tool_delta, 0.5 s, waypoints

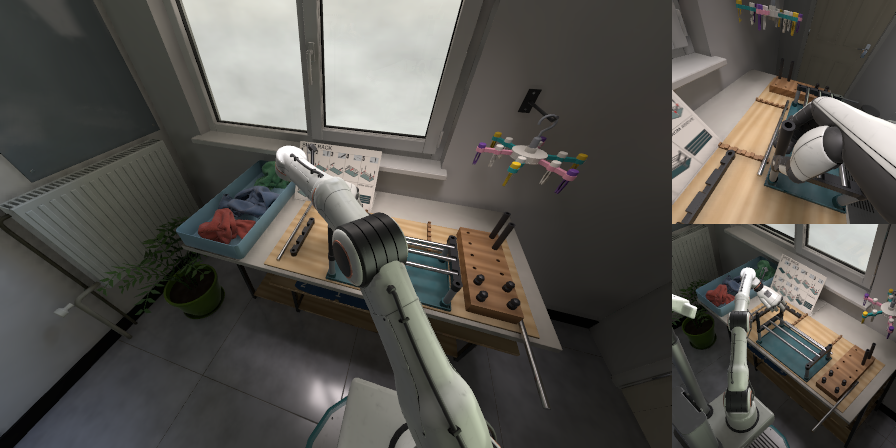R 42 538 680, 17 91 38, 94 -4 -33, 12, tips 21 50 176, 34 82 178, 9 83 178, -14 61 79, -31 60 72. Base. Camera 731, 0 68 74, 100 0 0

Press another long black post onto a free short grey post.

R499500502500500500488t503528490i497487495m499486493r499500500l501500500 B500500501
